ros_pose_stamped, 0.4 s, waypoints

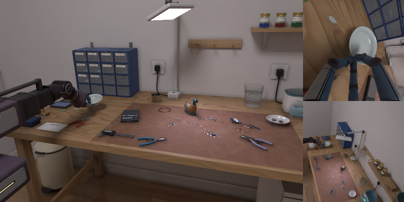R 20 765 58, -3 80 -61, 85 34 40, 0, tips 0 -6 145, 10 5 146, -6 3 146. Camera 717 -258 491, -30 89 -33, 95 31 -3
pose: {position: {x: 0.0197, y: 0.7646, z: 0.0579}, orientation: {x: -0.432, y: -0.785, z: -0.381, w: 0.230}}
gripper: {position: 0.0002}
thumb: {thumb_x: 0.0000, thumb_y: -0.0059, thumb_z: 0.1455}
index: {index_x: 0.0102, index_y: 0.0053, index_z: 0.1460}
middle: {middle_x: -0.0059, middle_y: 0.0035, middle_z: 0.1458}

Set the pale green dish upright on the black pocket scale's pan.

pose: {position: {x: 0.1722, y: 0.7540, z: 0.0760}, orientation: {x: -0.498, y: -0.721, z: -0.436, w: 0.208}}
gripper: {position: 0.0000}
thumb: {thumb_x: 0.0000, thumb_y: 0.0048, thumb_z: 0.1387}
index: {index_x: -0.0051, index_y: -0.0032, index_z: 0.1363}
middle: {middle_x: 0.0086, middle_y: -0.0054, middle_z: 0.1352}
